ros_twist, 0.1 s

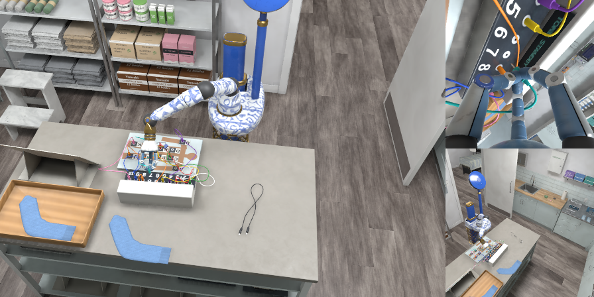R 624 -359 119, 71 7 -70, 69 8 72, 0, tips 0 -5 143, 9 2 144, -10 1 144. Base. Camera 1849 149 1796, -64 -7 -76, -12 99 1

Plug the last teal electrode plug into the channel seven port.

twist: {linear: {x: 0.056, y: 0.003, z: -0.050}, angular: {x: 0.00, y: 0.00, z: 0.00}}
gripper: {position: 0.019}
thumb: {thumb_x: 0.000, thumb_y: 0.000, thumb_z: 0.000}
index: {index_x: 0.000, index_y: 0.000, index_z: 0.000}
middle: {middle_x: 0.000, middle_y: 0.000, middle_z: 0.000}
cmd_vel: {linear: {x: 0.000, y: 0.000}, angular: {z: 0.00}}
